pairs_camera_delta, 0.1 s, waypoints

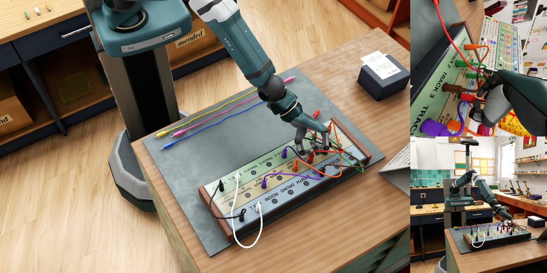R 309 58 1219, 8 97 22, 100 -7 -4, 2, tips 18 34 107, 19 59 108, 6 44 74. Base. Camera 1147, -7 -58 -81

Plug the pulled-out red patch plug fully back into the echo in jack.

position x=+0 y=+1 z=+2 rotation rx=+0.2 ry=-0.1 rz=+0.0 grip=-2 thumb thumb_x=+0 thumb_y=+1 thumb_z=+0 index index_x=+0 index_y=-5 index_z=+0 | base forward=+0 left=+0 turn_left=+0.0
